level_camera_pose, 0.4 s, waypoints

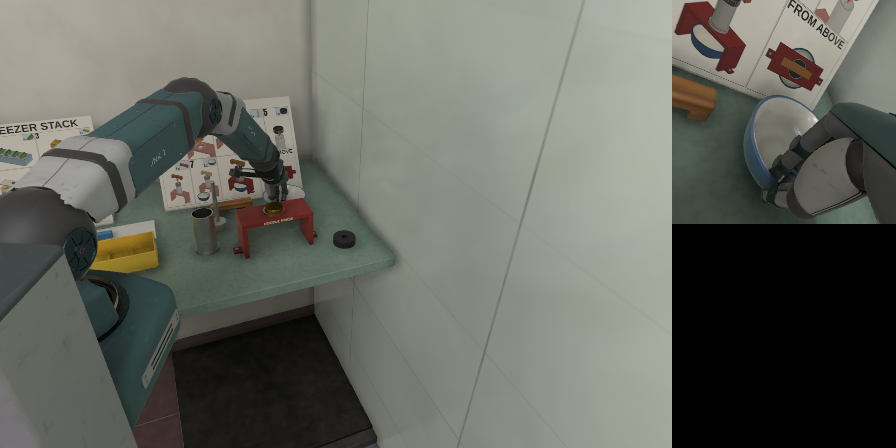R -155 661 1119, 0 100 0, 23 0 97, 0, tips 15 38 124, 21 52 126, 4 52 125. Base. Camera 1525, 1 54 84, 100 -2 0
R461665530500600500523500597000t500500500i500500500m500500500 B500500500

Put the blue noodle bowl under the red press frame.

R461664530500600500524500597000t502519492i499488495m501494498
